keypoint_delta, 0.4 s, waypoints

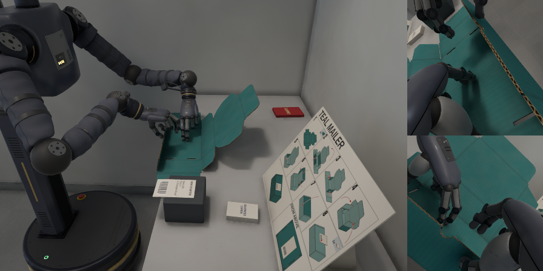R -141 554 964, 32 94 7, 92 -33 19, 44, tips 16 20 124, 23 79 125, 6 79 125, -10 40 66, -21 39 59. L -80 616 1079, 1 100 -3, -1 3 100, 96, tips 15 13 123, 24 -106 124, 6 -109 125, -10 -40 66, -21 -39 60. Base. Camera 1380, -1 51 86, 100 1 0

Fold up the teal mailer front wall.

R456460499498501498506498498t499496500i500500500m500499500r500500500l501500500 L500512502497500494495500505t499493502i500500500m502506502r500500500l501500500 B500500500
